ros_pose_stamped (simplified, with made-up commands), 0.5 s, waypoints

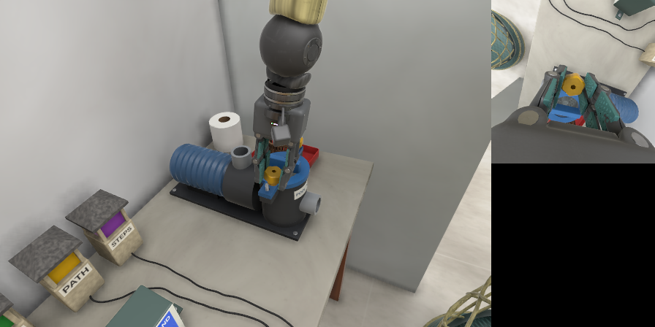R 608 -358 239, 15 -3 -99, 76 -63 13, 34. Base. Camera 737 41 596, -15 -77 -62, -96 27 -11
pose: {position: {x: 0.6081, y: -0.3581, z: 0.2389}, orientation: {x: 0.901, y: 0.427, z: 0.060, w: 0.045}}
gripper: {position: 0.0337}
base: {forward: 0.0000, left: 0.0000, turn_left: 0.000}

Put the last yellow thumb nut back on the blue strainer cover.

pose: {position: {x: 0.6137, y: -0.3960, z: 0.2169}, orientation: {x: 0.854, y: 0.521, z: 0.000, w: 0.001}}
gripper: {position: 0.0300}
